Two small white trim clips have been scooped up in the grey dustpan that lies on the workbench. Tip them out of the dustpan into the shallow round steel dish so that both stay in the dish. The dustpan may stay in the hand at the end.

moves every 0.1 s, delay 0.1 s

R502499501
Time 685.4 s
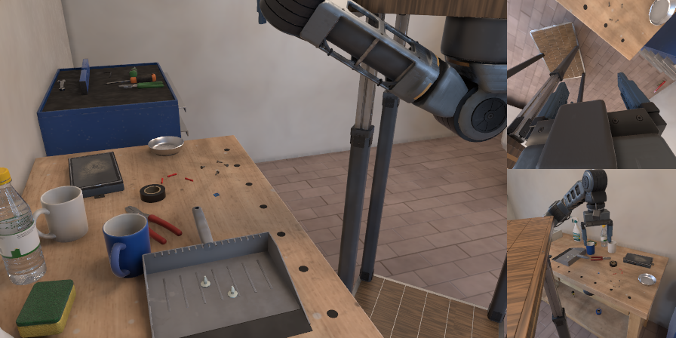C526 R517534532500600500412500547094e518514451

R500501496
R496503488500499500500
R491508477499498501500
R487513466499498501500
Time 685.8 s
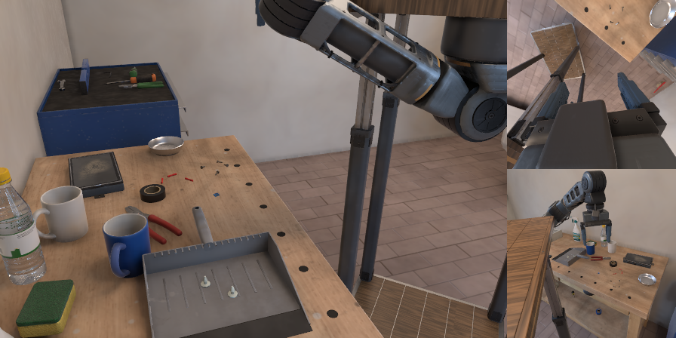C526 R516536528500600500411500546094e518515448

R484516458498497501500
R483517454498496501500
R483518454498495501500e507506454
R483519454497494501500e512501454
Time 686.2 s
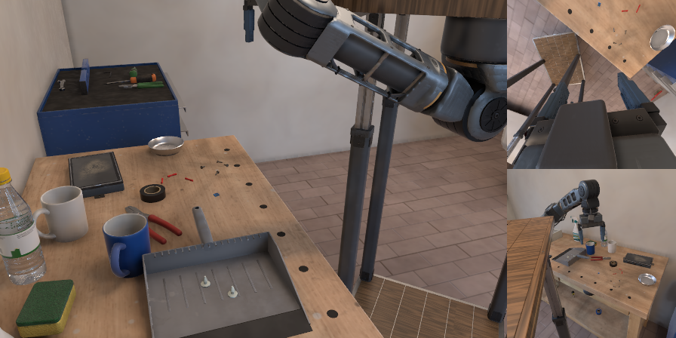C526 R508544509498600497409499541094e517519431

R483519454497494501500e512504458
R483519454497494501500e510511461
R483520454496493501500e509514464
R483521454496492501500e516503465
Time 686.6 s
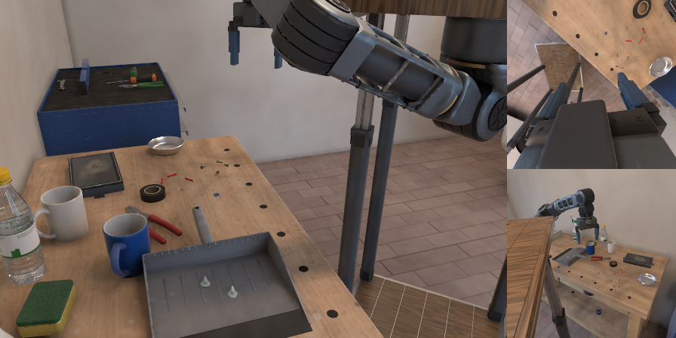C526 R500553489497600493405500532094e522522412

R483522454496492501500e521496466
R483521455495491502500
R483522455495491502500
R483524455495490501500
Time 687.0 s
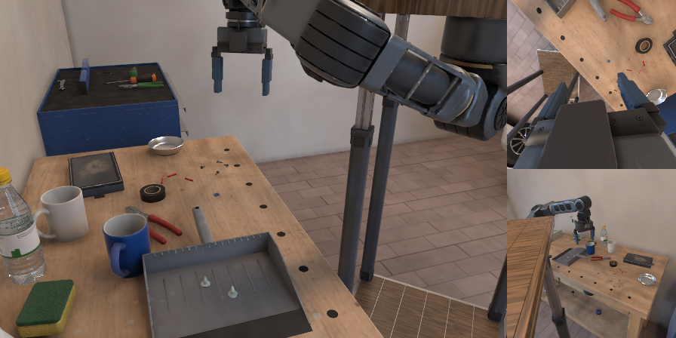C526 R493563468497599486402500520094e530523398

R484525456495489501500
R484525457494489501500
R485527457494488500500
R485528458494488500500
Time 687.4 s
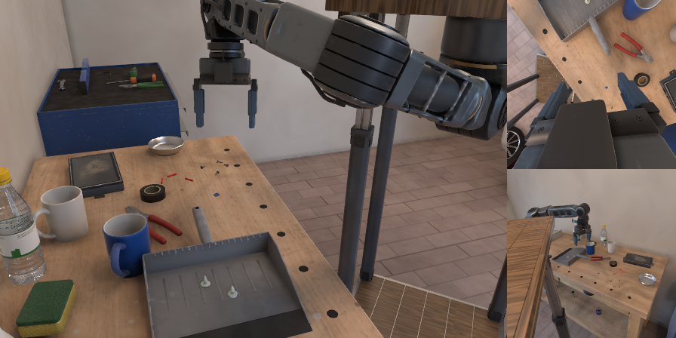C526 R485575449499598478400500503094e534528388

R486530460493488500500
R487532461493487500500e505500495
R488535464493487500500e503500497
R489537467493487499500
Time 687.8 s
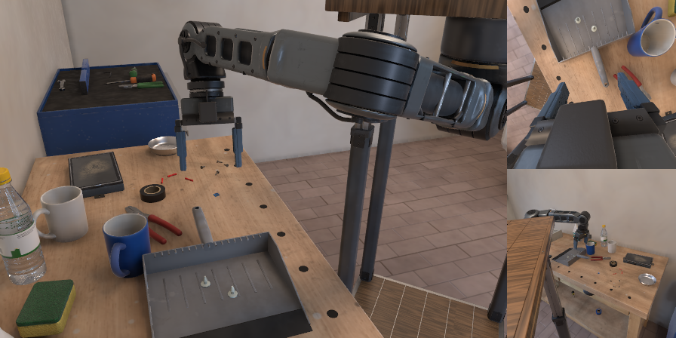C526 R479589431505595469401500483094e537532384

R492538475495490499500
R495535483497494500500
R498528491
R500519497
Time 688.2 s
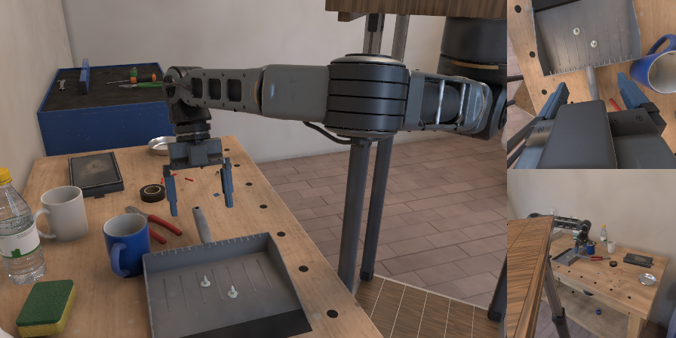C526 R475606420511593464404500471094e536538383

R500510500
hold
R501498501
hold
hold
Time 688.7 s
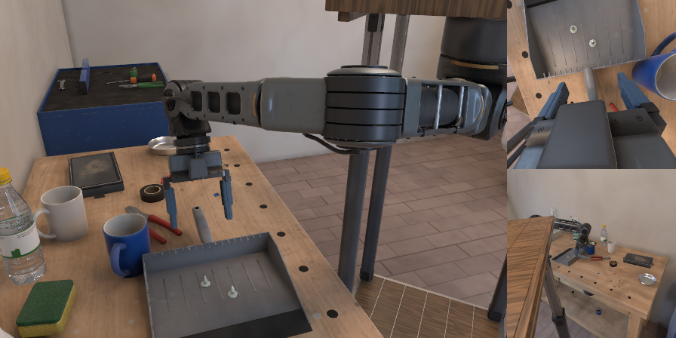C526 R475610420511593464404500471094e535542382

hold
hold
R501497501
hold
R501497501
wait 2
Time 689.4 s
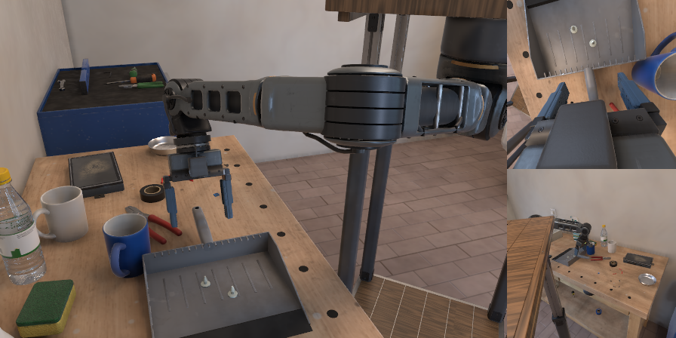C526 R475610420511593464404500471094e535541382

R503511499500499500460
R504524498500499500460
R505530495500499500460
R506529493
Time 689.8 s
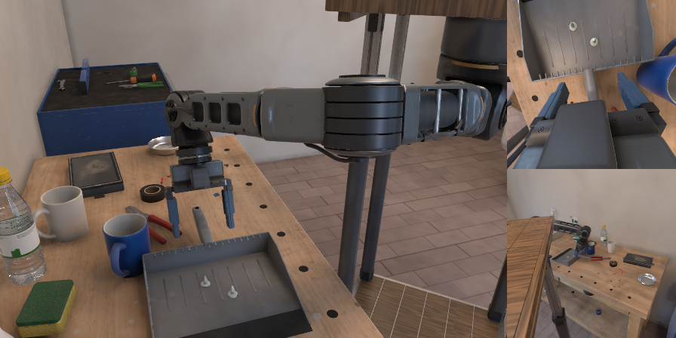C526 R476617419511593464405500470094e535544381

R506524491
R504517492500500500460
R503508495500500500460
R502502499500500500460
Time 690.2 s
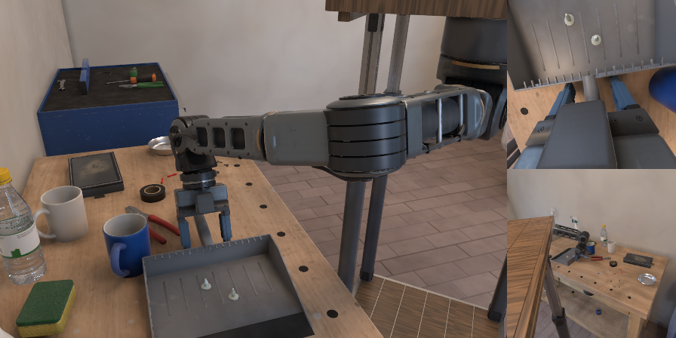C526 R478627415512593464405500470063e536550379

R501498501500500500460
R500498501500500500460
R500498500500500500460
R501498501
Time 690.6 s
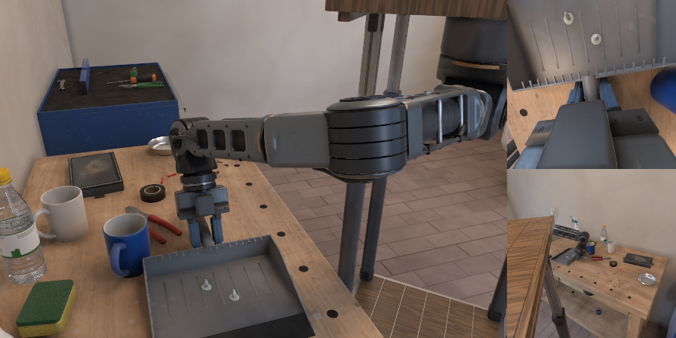C526 R478627415512593464405500470027e536551379

hold
hold
hold
R501493500
R501486500
